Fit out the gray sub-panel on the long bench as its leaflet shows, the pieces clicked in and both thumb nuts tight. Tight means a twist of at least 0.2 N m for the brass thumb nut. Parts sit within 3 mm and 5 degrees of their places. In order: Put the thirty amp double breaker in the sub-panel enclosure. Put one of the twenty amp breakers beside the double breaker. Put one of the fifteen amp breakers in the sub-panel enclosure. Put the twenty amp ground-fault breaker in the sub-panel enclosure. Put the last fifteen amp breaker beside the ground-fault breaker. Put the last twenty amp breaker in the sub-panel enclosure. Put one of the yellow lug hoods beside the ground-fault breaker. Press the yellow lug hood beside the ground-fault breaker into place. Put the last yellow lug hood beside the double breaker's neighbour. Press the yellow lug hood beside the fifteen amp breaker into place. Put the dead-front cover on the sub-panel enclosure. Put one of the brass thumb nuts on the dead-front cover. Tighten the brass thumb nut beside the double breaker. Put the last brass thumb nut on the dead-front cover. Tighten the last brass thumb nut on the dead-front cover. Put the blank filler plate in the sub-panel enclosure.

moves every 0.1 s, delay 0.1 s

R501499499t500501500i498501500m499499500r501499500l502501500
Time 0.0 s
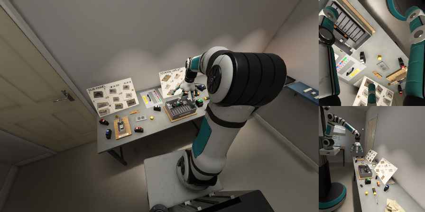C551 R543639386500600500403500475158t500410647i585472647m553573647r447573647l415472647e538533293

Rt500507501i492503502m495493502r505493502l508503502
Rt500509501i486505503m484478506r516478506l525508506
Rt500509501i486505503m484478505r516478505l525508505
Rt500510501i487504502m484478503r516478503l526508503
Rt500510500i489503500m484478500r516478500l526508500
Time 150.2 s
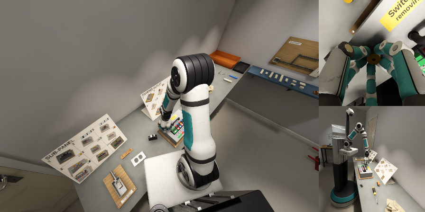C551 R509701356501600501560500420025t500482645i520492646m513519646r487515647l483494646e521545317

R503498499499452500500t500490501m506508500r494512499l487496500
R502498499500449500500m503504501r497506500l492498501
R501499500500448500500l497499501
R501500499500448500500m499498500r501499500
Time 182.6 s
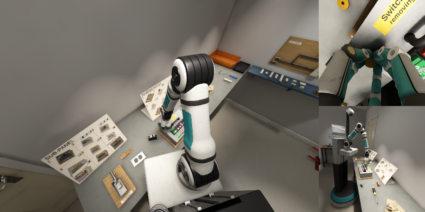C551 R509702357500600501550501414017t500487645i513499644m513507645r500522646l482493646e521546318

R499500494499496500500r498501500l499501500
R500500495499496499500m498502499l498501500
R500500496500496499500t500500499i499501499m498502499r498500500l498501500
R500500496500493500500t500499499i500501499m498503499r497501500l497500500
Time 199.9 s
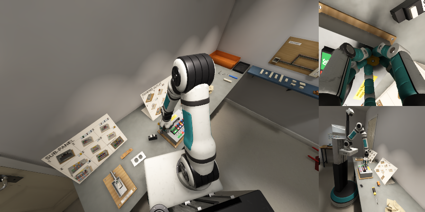C551 R509702355500600500478500598020t500485645i515493646m515513647r484511647l484495646e522545318

R501499502500515500500t501506497l515511490
Rt501506497r519485486l515509490
Rt501506497r519485486
R501499502501501500500t501506497r520485486l515508491
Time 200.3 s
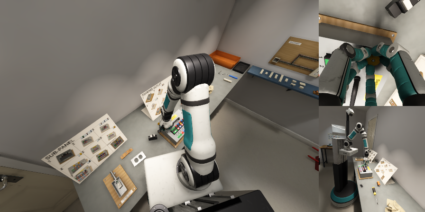C551 R509702355500600500491500600020t500485645i515492646m516512647r486513647l484497646e522545318

Rt501506497l515507491
Rt501506497i490510493r520486486
Rt501505498i492506495m483490490r516488490l511505493
R501499502500500500500t500502499i497503498m494497497r506496497l504502498
R500499502500499500500t500499500i500501500m500501500r499500500l499500500
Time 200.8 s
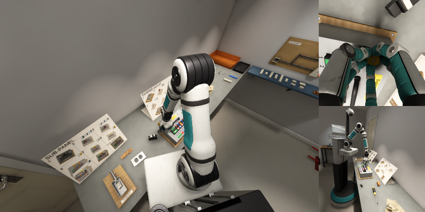C551 R510702355500600500491500600021t500484646i515491646m518511647r487513647l484496646e522545318

Ri500501500r499501500
R500500501501499500500t500499500i501501500m499502501l499501500
R501500501i501501499m499502500r500501499l499501499
Rt500498499i503500499m501504499r499503499l497500499
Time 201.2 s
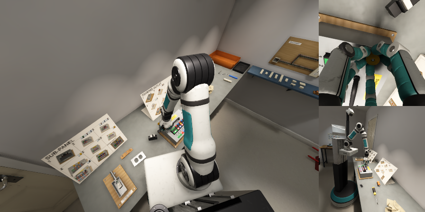C551 R509702355500600500490500600025t500482646i517490646m518513648r485514647l482496647e521545318

Rt500494499i506500499m501507499r498505499l494498499
Rt500493500i507502500m499506500r500505500l495497500
Ri505502501m497504501
R501499499t500498501i502501501m497501500
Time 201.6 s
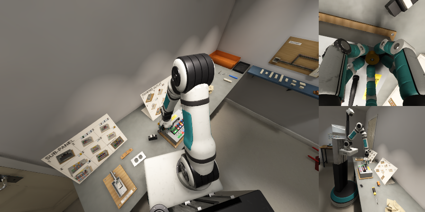C551 R509702356500600501490499599034t500475646i523492646m517519647r485519646l477493646e522546318

Rt500500501
R500499499r501500500
Ri500501500
Rm499500500
hold
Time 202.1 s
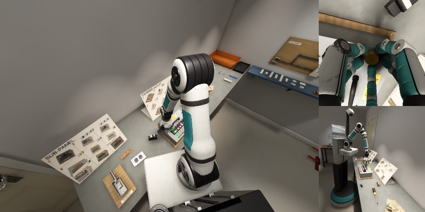C551 R509702356500600501490499599033t500475647i524493646m515520647r486520646l477493646e521546318

hold
R498492506t500496500i503499500m502503500r498503500l497498500
R493485514500498500500t500495500i504498500m503504500r497504500l495498500
R487486523500488500500
R484492529500477500500
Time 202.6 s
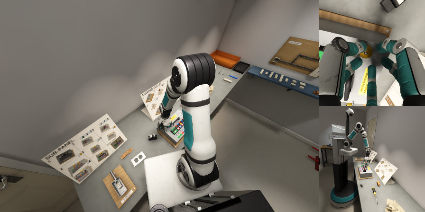C551 R506698362500600501483499598041t500471647i527491646m517523647r484523646l473491646e521545317

R482496533499468500500
R482499533499463500500
R483503531500461500500
R484508528501461501500
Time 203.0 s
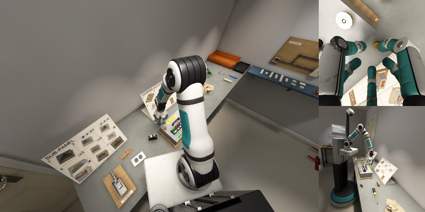C551 R498698375501600500436501577043t500470647i528491646m517523647r483524646l472491646e517550323

R487516524500461501500
R491524519500461500500
R495530510501465500500
R499532503501471501500
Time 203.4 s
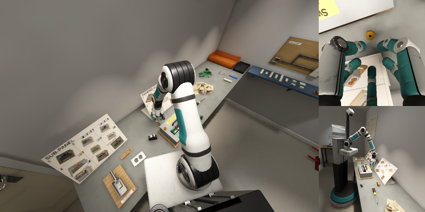C551 R493708383500600500405501531043t500470647i528491646m517523647r483524646l472491646e513560332

R501529499500482501500
R502524498500491500500
R501513499
hold
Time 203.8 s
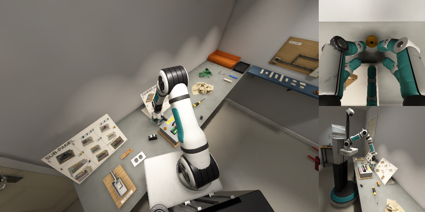C551 R493718383500600499401500513043t500470647i528491646m517523647r483524646l472491646e511567337

R501499499
hold
R502501499
R504508497
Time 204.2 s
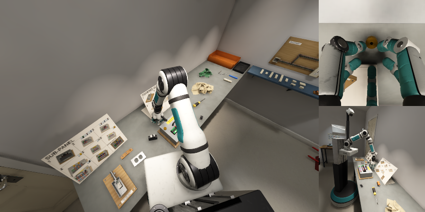C551 R493719383500600500401500514043t500470647i528491646m517523647r483524646l472491646e511567337

R506516495501501501500
R505518496
R503515498
R501509499
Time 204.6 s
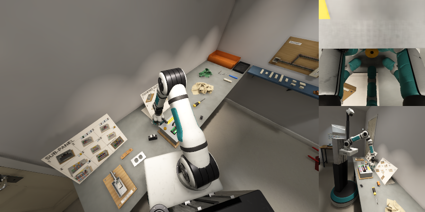C551 R494726382499600500401499515043t500470647i528491646m517523647r483524646l472491646e510571340

hold
hold
hold
R501490499
R501481499
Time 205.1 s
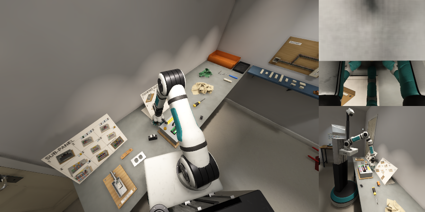C551 R494726382499600500401499515043t500470647i528491646m517523647r483524646l472491646e511571340

R501478500
R501481500
R501488499
R501495499
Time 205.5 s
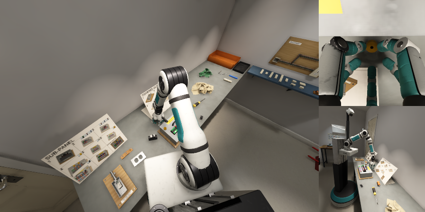C551 R494718382499600501401499515043t500470647i528491646m517523647r483524646l472491646e512565336

hold
hold
hold
R502509500
R502519500500499499500
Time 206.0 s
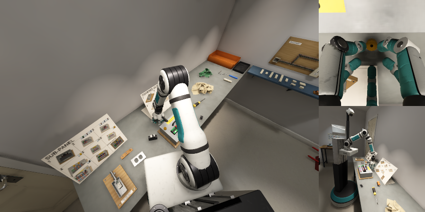C551 R494718382499600500401499515043t500470647i528491646m517523647r483524646l472491646e512566337

R501521500
R500516499500500500500
R501508499
hold
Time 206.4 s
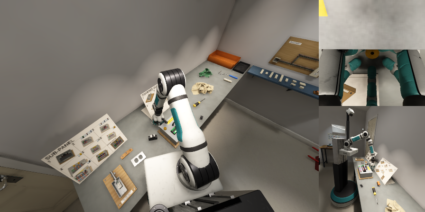C551 R494726382500600500401500514043t500470647i528491646m517523647r483524646l472491646e510572340

hold
hold
R501491499
R501482499
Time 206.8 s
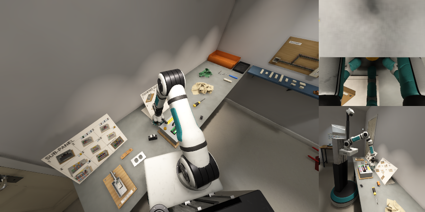C551 R494724382500600500401500514043t500470647i528491646m517523647r483524646l472491646e510571340

R501478499
R501480499
R501488499
hold
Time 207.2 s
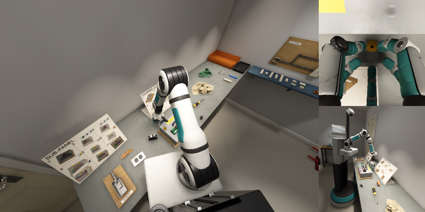C551 R494718382500600500401500514043t500470647i528491646m517523647r483524646l472491646e512565336

R501499500
hold
hold
hold
R501509499
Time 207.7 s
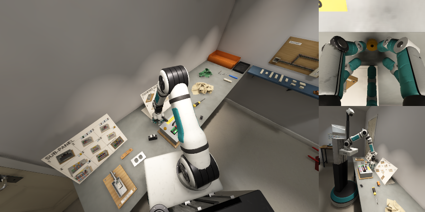C551 R494718382500600500401500514043t500470647i528491646m517523647r483524646l472491646e512565336

R501519499
R501521499
R501516500
R501508499
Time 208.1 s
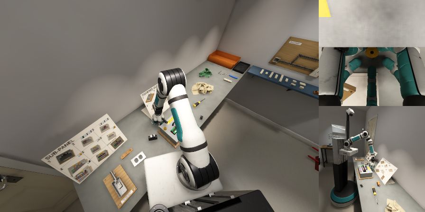C551 R494726382500600500401500514043t500470647i528491646m517523647r483524646l472491646e510571340

hold
hold
hold
R501491499
R501482499
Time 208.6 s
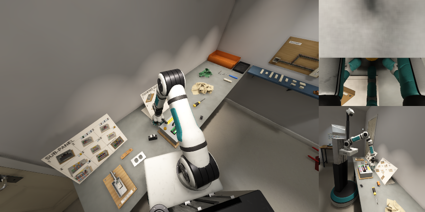C551 R494726382500600500401500514043t500470647i528491646m517523647r483524646l472491646e510571340

R501478500
R501480500
R501487499
hold
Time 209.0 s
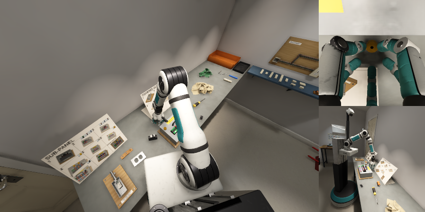C551 R494718382500600500401500514043t500470647i528491646m517523647r483524646l472491646e512565336

hold
hold
hold
R502510500
R502519500
